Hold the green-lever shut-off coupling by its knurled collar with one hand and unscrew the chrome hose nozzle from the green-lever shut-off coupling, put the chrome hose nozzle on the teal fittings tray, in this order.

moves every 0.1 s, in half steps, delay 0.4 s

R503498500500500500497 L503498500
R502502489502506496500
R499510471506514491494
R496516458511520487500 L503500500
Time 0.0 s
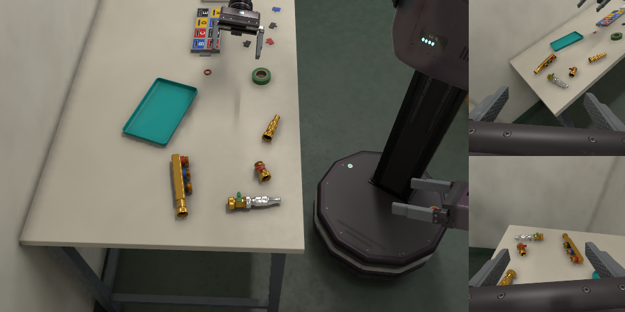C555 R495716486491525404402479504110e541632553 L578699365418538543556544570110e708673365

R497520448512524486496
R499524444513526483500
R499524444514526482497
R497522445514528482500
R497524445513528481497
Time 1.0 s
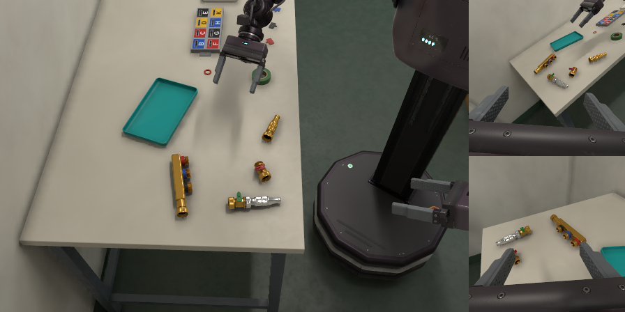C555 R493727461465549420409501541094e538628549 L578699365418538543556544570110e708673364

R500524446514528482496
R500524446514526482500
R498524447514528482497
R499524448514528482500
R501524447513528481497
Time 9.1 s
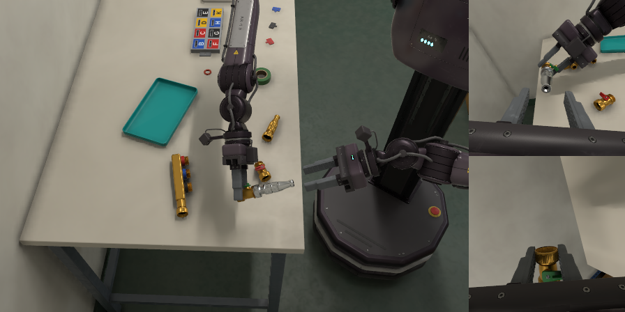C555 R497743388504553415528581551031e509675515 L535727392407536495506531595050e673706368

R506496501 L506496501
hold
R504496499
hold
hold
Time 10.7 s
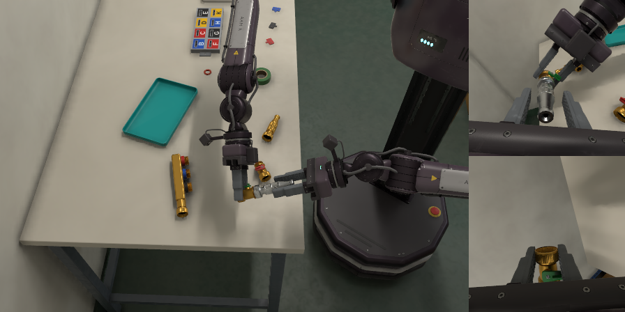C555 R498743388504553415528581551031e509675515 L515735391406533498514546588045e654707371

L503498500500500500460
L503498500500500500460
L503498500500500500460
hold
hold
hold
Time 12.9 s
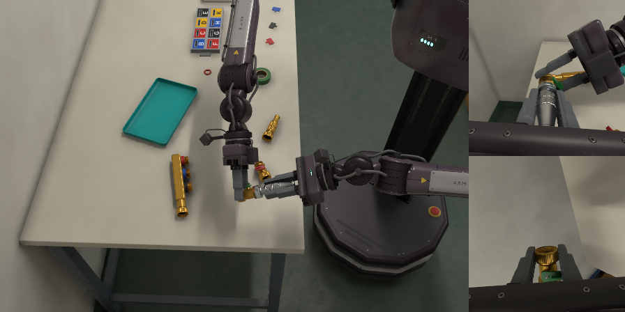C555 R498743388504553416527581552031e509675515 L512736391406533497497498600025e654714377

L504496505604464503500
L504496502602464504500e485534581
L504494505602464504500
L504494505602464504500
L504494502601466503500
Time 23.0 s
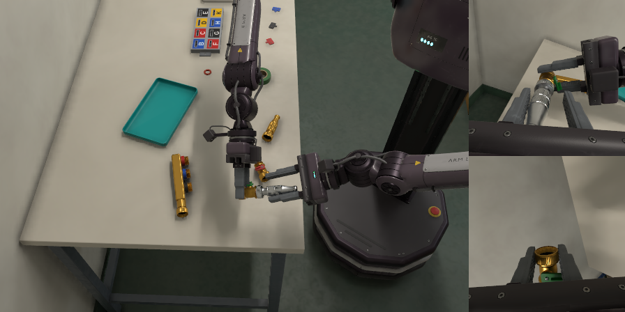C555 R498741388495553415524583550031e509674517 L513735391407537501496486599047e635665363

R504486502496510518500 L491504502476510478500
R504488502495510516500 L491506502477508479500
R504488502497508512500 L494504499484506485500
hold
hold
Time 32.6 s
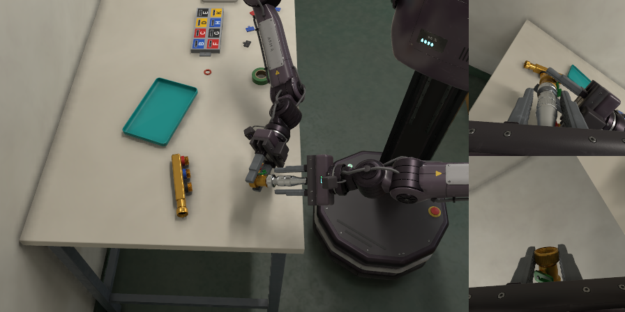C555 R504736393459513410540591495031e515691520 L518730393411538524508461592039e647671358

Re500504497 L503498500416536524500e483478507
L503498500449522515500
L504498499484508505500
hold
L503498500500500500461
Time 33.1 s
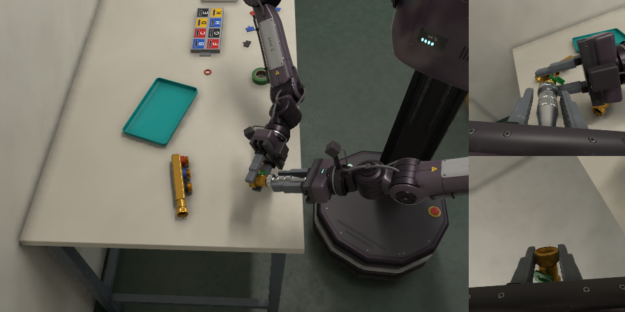C555 R504736393459513410540591495031e515691520 L518730393411538524541546578039e641660360

hold
hold
hold
hold
hold
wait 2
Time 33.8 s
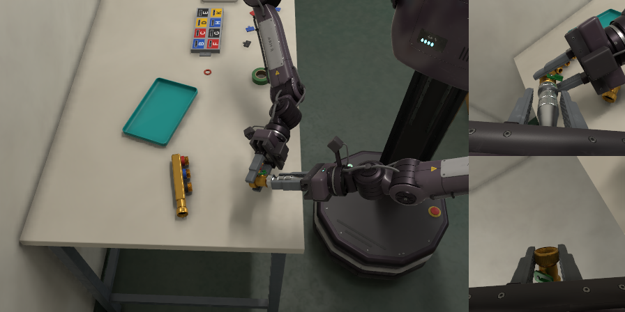C555 R504736393459513410540591495031e515691520 L518730393411539525543553573034e641660360

R503498500499500498523
hold
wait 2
R504498502
hold
R510504500506496501500 L511502502502498503500
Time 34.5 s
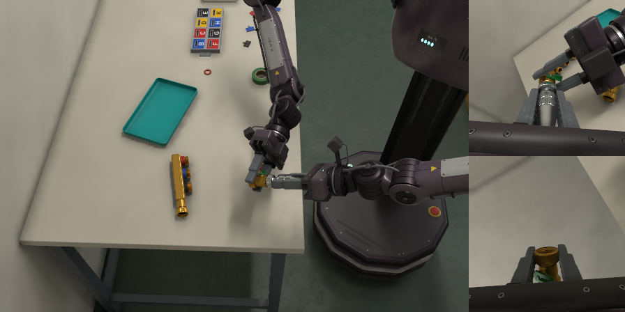C555 R504736393459513410541591495044e515691520 L518730393411539525543553573025e641660360

R524512499514490502500 L524512499505494504500
R538520497521486502500 L539522499509492506500
R549526496527482503500 L547526500512492506500e541554488
R552528497530480503500 L549530499513492508500e549564489
R553530498530480503500 L550530498512492509500
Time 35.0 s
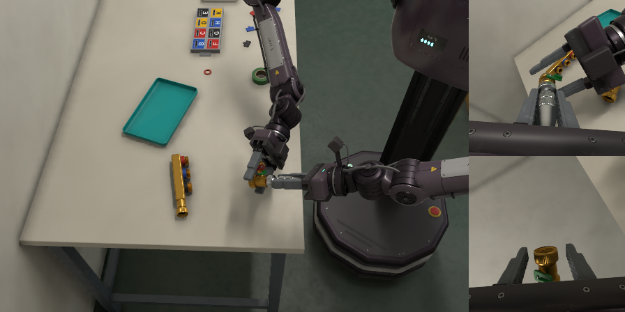C555 R505736393460514409541591497054e515690520 L519731393411538524542552574025e642661359

R552532499531480502500 L550532501512492509500
R552532499532480504500 L550532501514490509500
R553530498532482504500 L552534499514490509500e548558505
R553532498534482502500 L552534499512492509500e550558508
R553532498534482502500e488502457 L553534498512492509500
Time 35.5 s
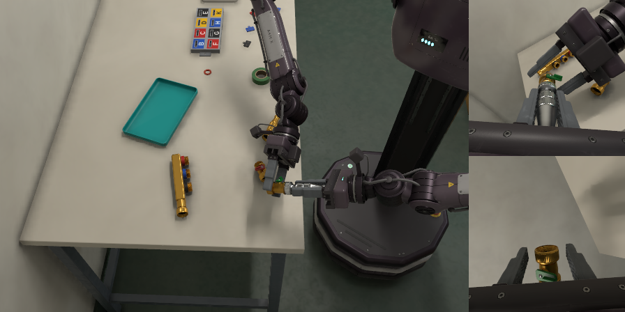C555 R517744392475536410536590526054e514686521 L531739392407531520533547582025e653673357

R552534499534484502500 L552532499514492509500
R550536501534484502500 L549536499514492509500
R550536501535484504500 L547538500513492511500e533550521
R548538502535486504500 L546542501513492511500e535556527
R547542503535488504500 L544544500513494511500e526552528
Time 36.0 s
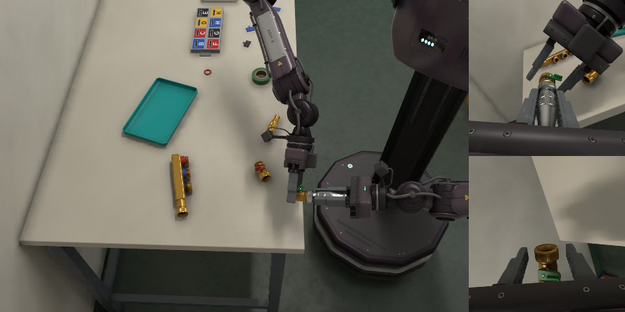C555 R533754391490565424525575561054e511687511 L546749392403520515521537590025e667688359

R540546503535488504500 L537548500513494511500
R530550503536488506500 L528554502513492511500
R515556504529490506500 L515560504510494510500
R502562503513494508500 L502566503504494509500
R489554505503496508500 L489556505502496506500
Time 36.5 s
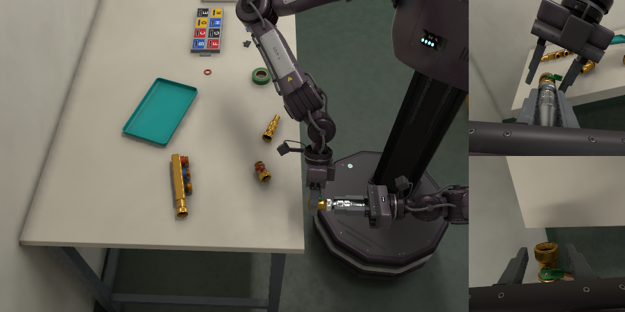C555 R544764391495584446515554583054e511691495 L557760392401510510513528595025e674699364

R478532507 L478532507501498504500
R475512503 L472512503
R484504502 L480504503
R493500500 L486500501
L487498499
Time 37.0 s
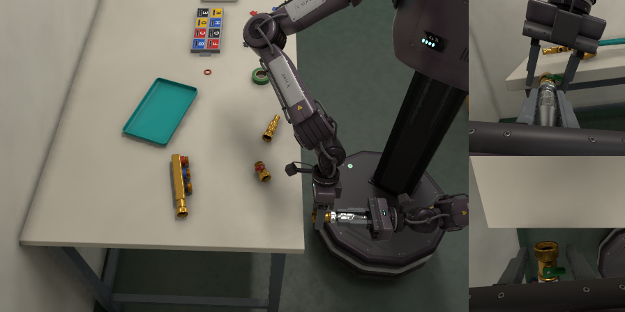C555 R546781392493593463505537593054e515697482 L559778392400500505505521598025e669717378

L491496502
hold
hold
L493496500
hold
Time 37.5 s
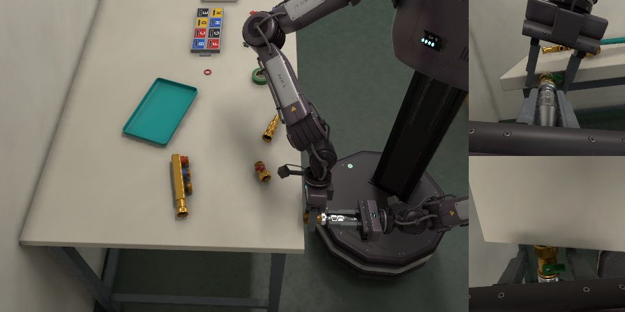C555 R543782392493593463505538593054e515696483 L555779392400500505505521598025e666718379

L493496500500498500500
R495500504
hold
hold
L491496502
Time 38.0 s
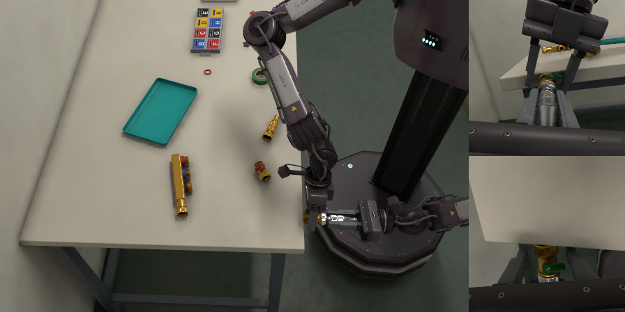C555 R543782392493593463505538593054e515696483 L555779392400500505505521598025e666718379

hold
R500500503500498500496
R494500502500498497500 L484496502
R491498502499498496493 L477496502
R494500502 L471496501
R494500502 L471494501
L477494502
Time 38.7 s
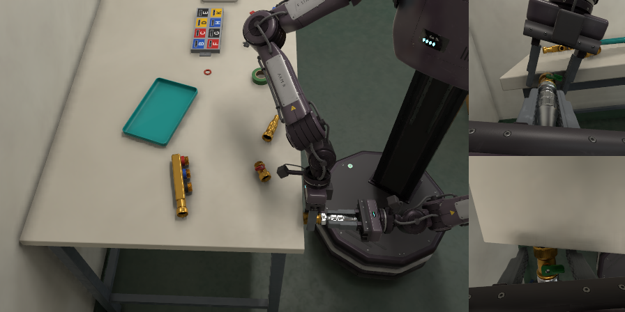C555 R542782392494593463504537593054e515696484 L555779392400500505505521598025e666718379

hold
R498500501500500500460
R498500501500500500460
R498500501499500498466
hold
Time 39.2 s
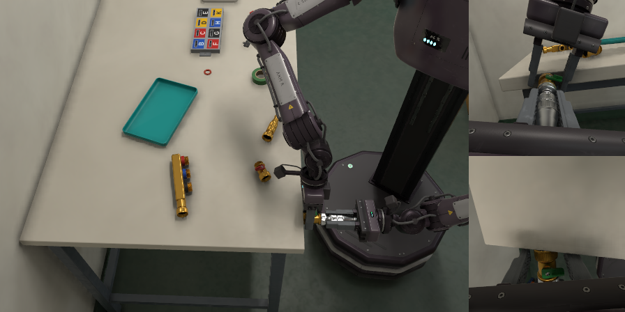C555 R541782392495593463504538593047e514696485 L553779392400500505505521598024e665719380

hold
hold
L477494502
hold
R498502504
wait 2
L472494503
L467494502
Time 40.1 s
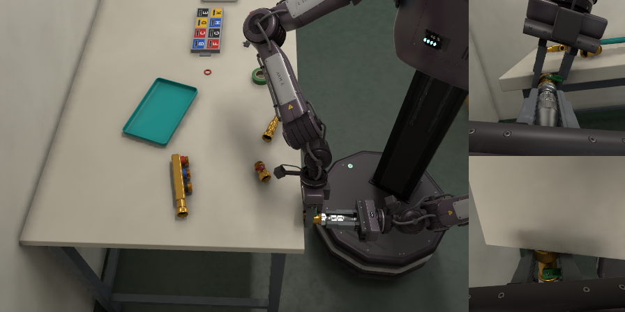C555 R541782392495592462504538592031e514696485 L553779392400500505505521598024e665719380

L464494502
L462494503503500500500
L462494503507500500500
L462494503512498499500
L461494504520498497500
L461494504530500498500
L461494504536500498500
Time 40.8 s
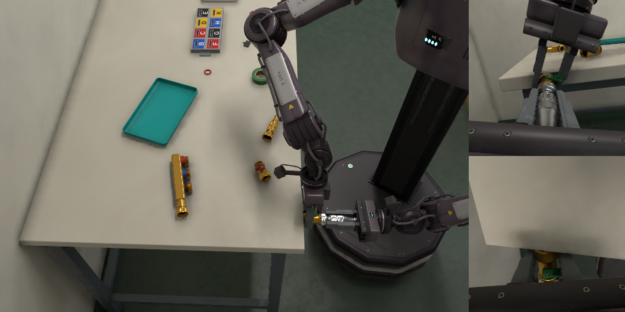C555 R541782392495593463504538593031e514696485 L553780392400500505505520598024e665719380

L461494504538500497500
L461494504539500496500
L461494504538498497500
L461494504523498498500
hold
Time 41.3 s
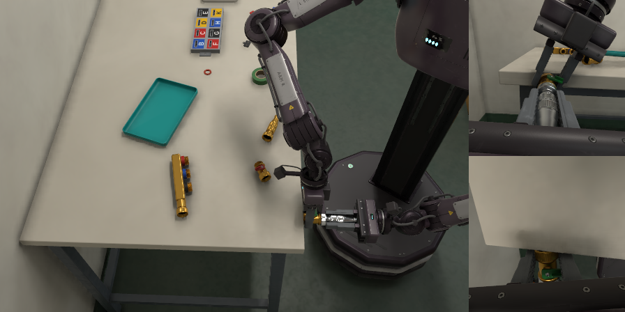C555 R541782392495593463504537593031e514696484 L553780392400499505505497600025e667720381

hold
L461494504548498497500e483504507
L461494504592498494500e495512514
L462494503607498494500
L462494503608498492500
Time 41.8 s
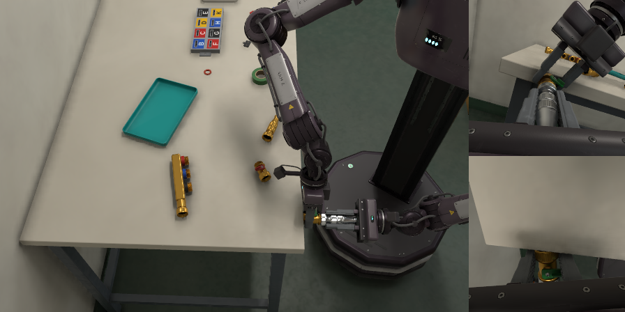C555 R541782392495592462504538592031e514696485 L553780392400500505505476597025e668721382

L462494503608498492500
L464494504610498491500
L464494504610496491500
L465494503604496493500
L472494503580498494500
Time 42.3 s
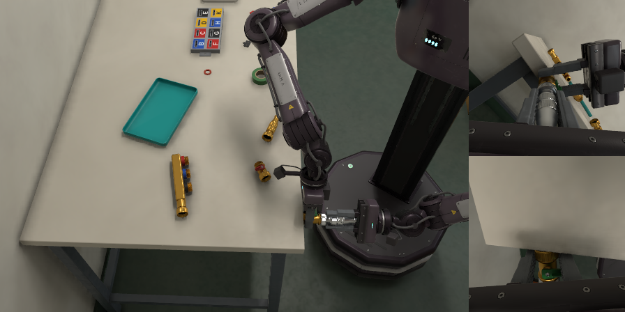C555 R541782392495592462504538592031e514696485 L553780392400499506503410544025e674724386

L482494503554498495500
L490494503539498496500
L497496502542498496500
R495500506 L497496502569498496500
R496498505 L498494501595498495500e509508518
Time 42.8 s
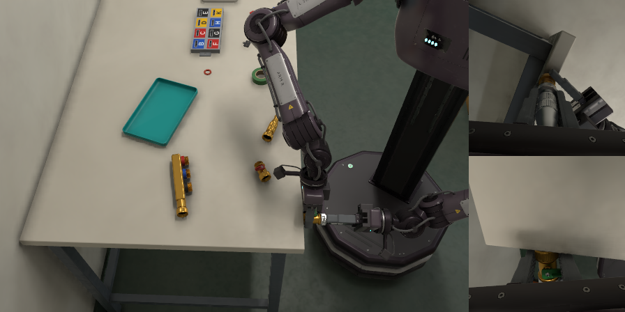C555 R541782392496592462504538592031e514696485 L553779392400499506498409459025e679726391

L498494501605498495500
L500494500607500494500
L500496500610500494500
L500496500608498495500
L500496500608498495500
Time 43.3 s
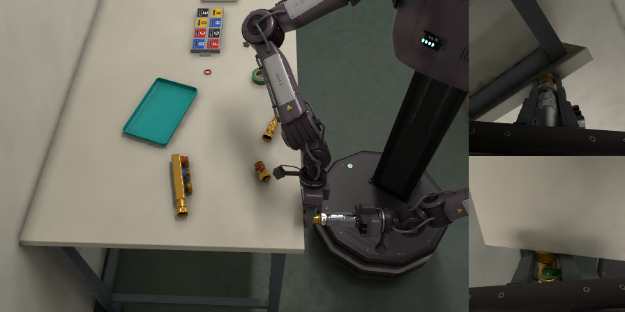C555 R541782392497593462504538592031e514696485 L554779392400500505496453412024e682728396

L500496500608500495500
L500496500608500495500
R497500502501500502500 L500496500608500495500
L500496500608500495500e492508526
L500496500608500495500
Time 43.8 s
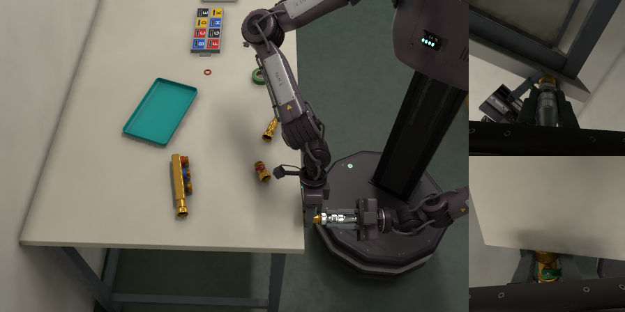C555 R541782392496593462504538592031e514696485 L554779392400500505496553416024e684732405

L500496500608500495500
L500496500606500496500
L500496500606500496500
L500494500599500497500
R497498502 L500494500560500498500
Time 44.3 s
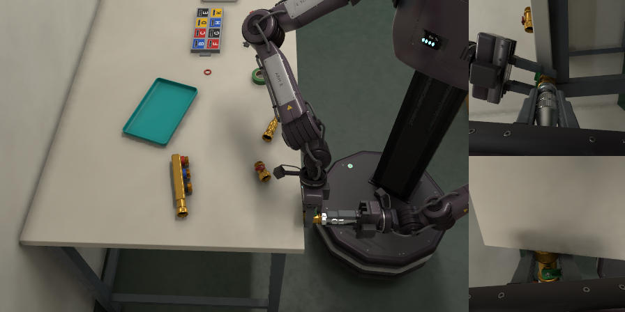C555 R541782392496593463505537593031e514696484 L554779392400500505501600504024e683734414

L500494500520500500500
hold
hold
Le502500489
Le506498481
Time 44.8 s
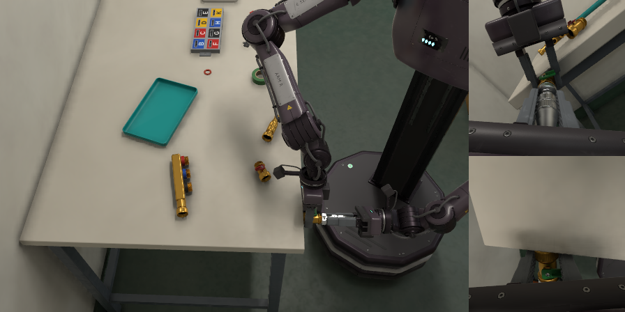C555 R541782392496593463505537593031e514696484 L554779392400501505504567574024e680736420

Le506496478
R504494502 L506490501
R514486502499498498500 L517480500499498498500
R521474502498498494500 L523466501499498496500
R516458501494498492500 L517450500500498493500
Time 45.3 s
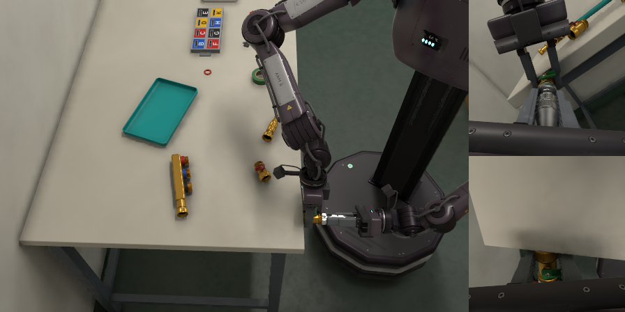C555 R541782392496593463505537593031e514696485 L554779392400501505504567574024e682736418

R507444500487498489500 L507438500497496490500
R500438500479498488500 L501430502496496488500
R490436500472498486500e486472562 L491428502495496486500
R477440499473500483500e486468569 L477432502497496485500
R466448500471500481500 L465438503498496484500
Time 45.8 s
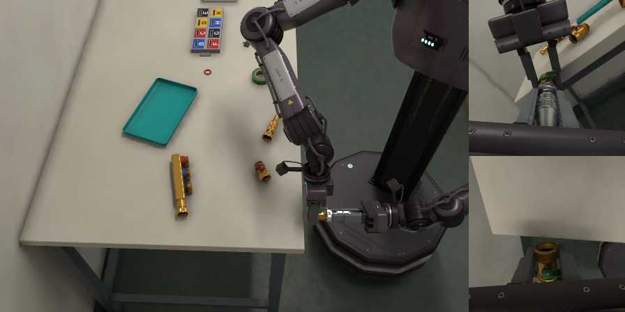C555 R545774392502591459506541591031e513693489 L557771392400507504508567574024e690734421

R456458500471500481500 L455446503497494482500
R448462503474502482500 L446452505495494484500
R444468504474504482500 L443458507497496485500
R441470504473506483500 L439462505498496484500e429506480
R438474503474508482500 L438464506497496482500e422502478
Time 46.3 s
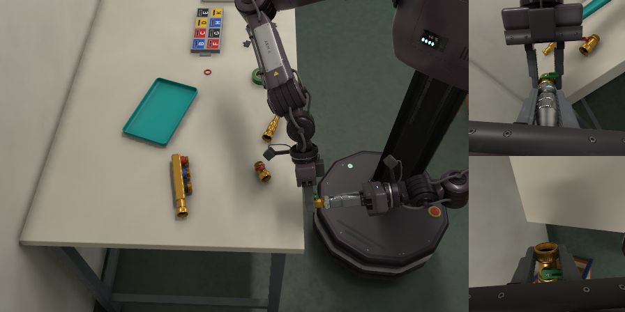C555 R540760391515578439513559580031e510687504 L552755393403523500516568572024e690734421

R438474503474508482500 L436466505497496482500e414498481
R436476505474508482500 L435468506498496484500e411492483
R439476505476510481500 L438468506498496484500
R444478504480510483500 L442468505497496485500
R451480504484508485500 L449472505498496487500
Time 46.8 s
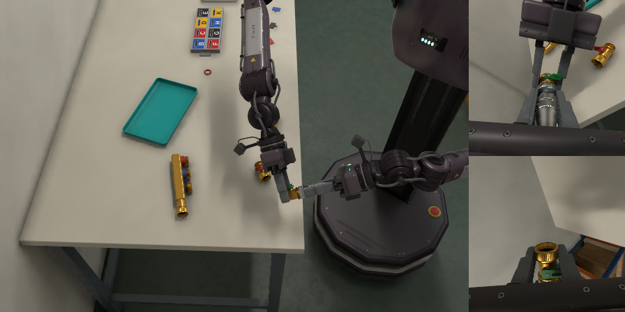C555 R523750392526553420531574559031e512683518 L533744395410543495527565571024e667736416

R458482504486508488500 L458476504500498490500
R470488502488506491500 L471480504498498494500
R487494502495504496500 L487488502499498498500
hold
hold
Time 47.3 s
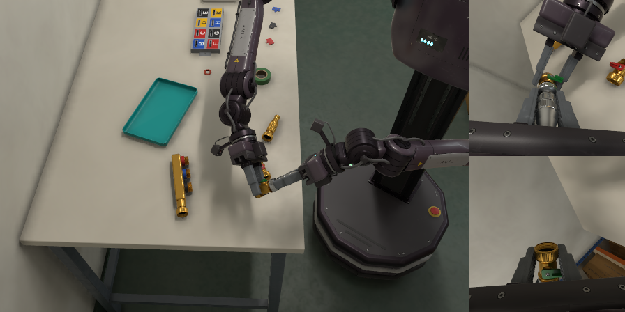C555 R507744393528530409549577541031e513685520 L517737396418557492536561571024e645731413

hold
hold
hold
L503494500
hold
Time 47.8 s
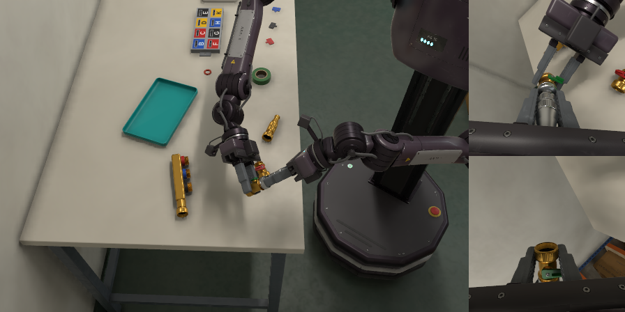C555 R504743393527526407552577537031e513686520 L514735396420559491537560571024e643730413

L503494500
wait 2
R503500500489510498500
R502498499479516498500 L503494500500500503513
R503500500484512499500
R501500502
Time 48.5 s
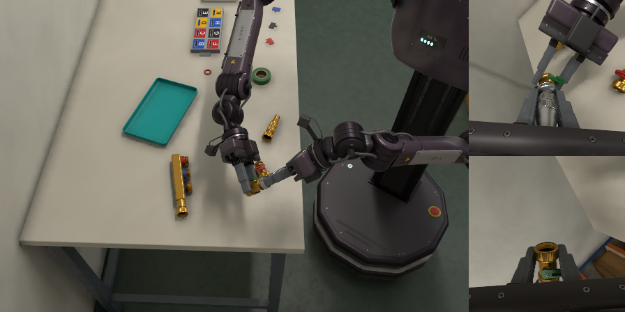C555 R504743393526526407552577536031e513686520 L514735396420559491537560571024e643730413

hold
hold
hold
L506500501494504499500
R503494500 L504500502465526496500e501488454
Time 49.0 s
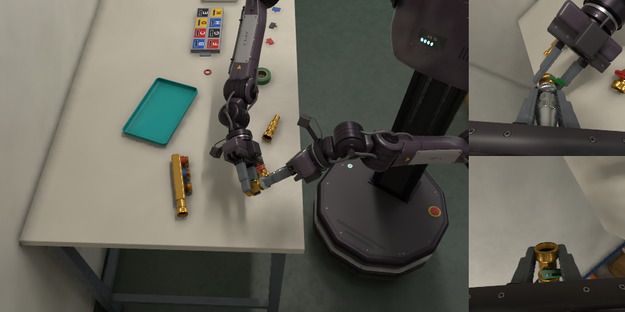C555 R504744393519516403556579524031e515689521 L513734396419559491536560571037e643730413

L503498500432550492500
L505498496419558490500
L504498499417560491500
L506498501417560491500
L504498502419560490500e495446422
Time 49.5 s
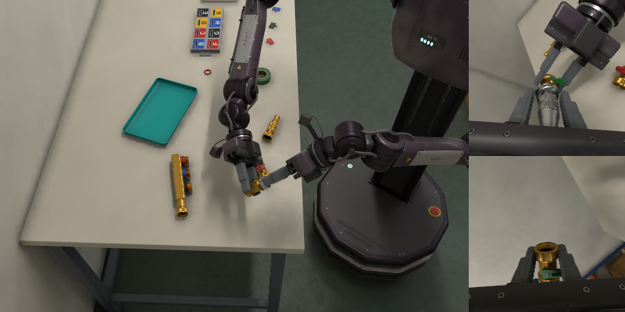C555 R504743393519516403555580524031e515689521 L513735397419559491546572552037e644728404

L504498502419562490500
L504498499419562490500
L504496499419560490500
L504496502420560492500
L504498502420560492500e485430456
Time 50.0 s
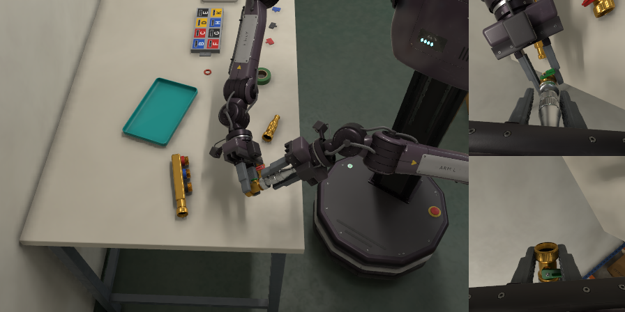C555 R504743393519516403555580524031e515689521 L514735396420559491556570456037e644715382

L504498499417560491500
L504496499417560491500
L504496502419560490500
L504496502419560490500
L504496502419560490500e475426486
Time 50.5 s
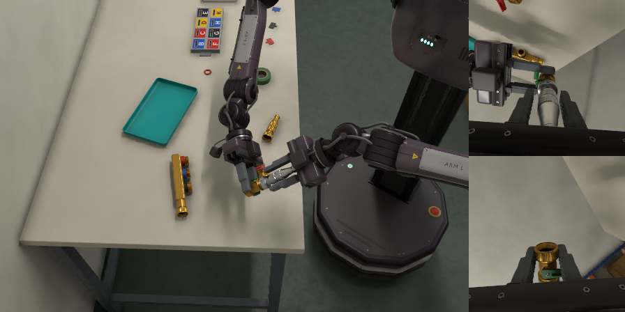C555 R504743393519516403555580524031e515689521 L514735396419559491514504401037e641696369

L504498502417560491500
L506498501417560491500
L506496501419560490500e472426506
L503496500419560490500
L503496500417560491500
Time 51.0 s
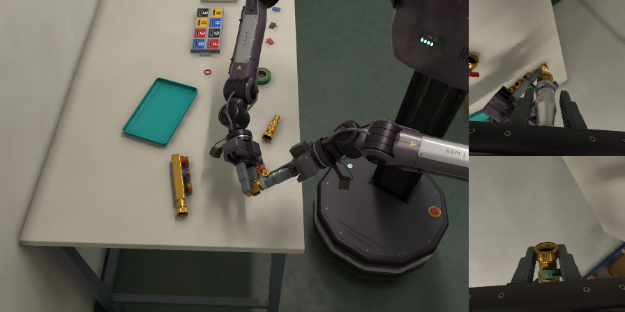C555 R504744393519516403555580524031e515689522 L514734396420559491459434437037e636677364

L506498501417560491500
L506496501417560491500e468430528
L504496502419560490500
L504498502419560490500
L506498501417562491500e484474519
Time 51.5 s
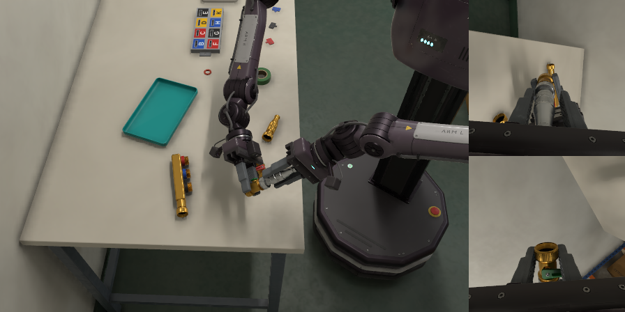C555 R504743393519516403555580524031e515689522 L515734396420559491442425530037e629657366

L504496499417560491500e496494505
L504498499419560490500e495502504
L503498500417560491500e497502502
L504496502417560491500e500502500
L504496502417562491500e499506498
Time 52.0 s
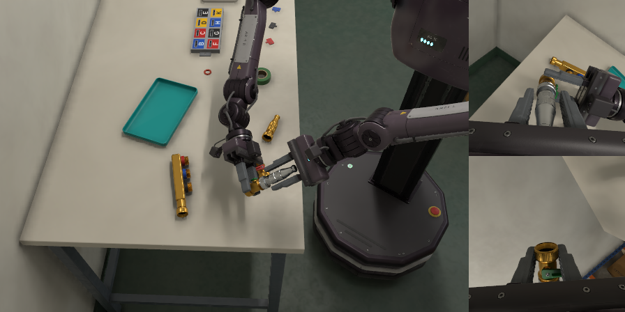C555 R504743393519516403555580524031e515689521 L515734397420559491473477593037e624644373

L503498500424556491500e497500502
L504500499454534494500
L504498502484512499500
hold
L504498499500500500463
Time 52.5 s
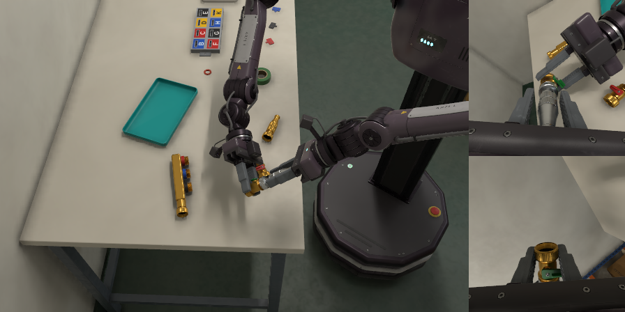C555 R504743393519516403555580524031e515689521 L515734396420559491534558574037e624644373

hold
hold
hold
hold
hold
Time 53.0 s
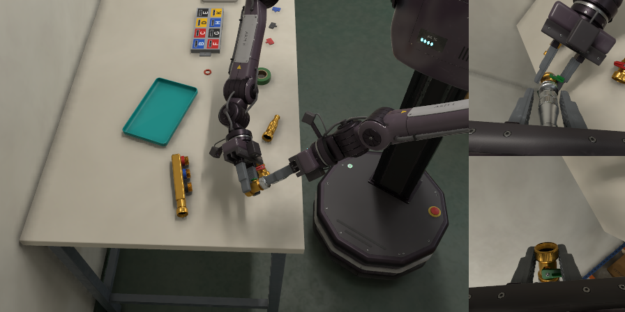C555 R504743393519516403555580524031e515689521 L515734396420559491542567562037e623643374

hold
hold
R504498502500500500500
hold
hold
hold
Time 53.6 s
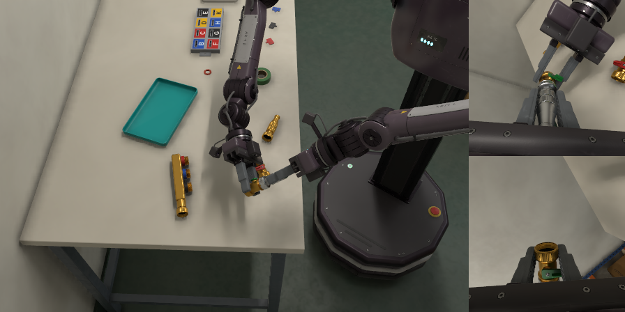C555 R504743393519516403555580524031e515689521 L516734397420559491542566562024e623643374

L500496500536472506500
L500496500571446510500
L502496499583438511500
L503496498583438511500
R506500501 L502496499583438511500
L501496502583436511500
L501496502583436511500
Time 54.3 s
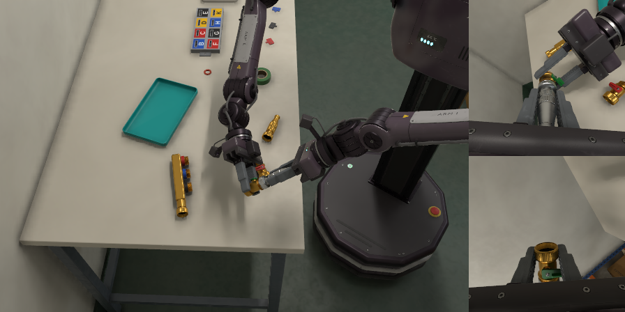C555 R504743393519516403555580524031e515689522 L515734397420560492515533593024e628653368

L502496499583438511500
L502496499583438511500
L503496500583436511500
L503494500583438511500e517568513
L501494502584438510500
